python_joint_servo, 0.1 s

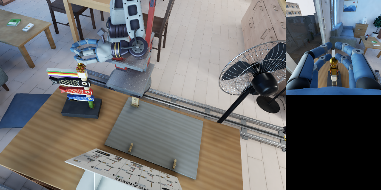R joints -32 18 110 -71 98 -139, 783 23 418, 25 -95 -17, -97 -25 0, 6, tips 19 -10 147, 18 12 147, -18 12 147, -18 -13 146. Torso joints 331. Base. Camera 1245 403 854, -62 -12 -78, -30 95 9
arm.servo_j([-0.566, 0.316, 1.923, -1.242, 1.702, -2.424])
arm.gripper.move(0.006)
arm.move_thumb(0.019, -0.010, 0.147)
arm.move_index(0.018, 0.012, 0.147)
arm.move_middle(-0.018, 0.012, 0.147)
arm.move_ring(-0.018, -0.013, 0.146)
torso.move(0.331)
base.move(0.000, 0.000, 0.000)

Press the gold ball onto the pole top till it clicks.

arm.servo_j([-0.566, 0.321, 1.928, -1.240, 1.699, -2.415])
arm.gripper.move(0.002)
arm.move_thumb(0.019, -0.007, 0.146)
arm.move_index(0.018, 0.008, 0.145)
arm.move_middle(-0.018, 0.007, 0.145)
arm.move_ring(-0.018, -0.010, 0.145)
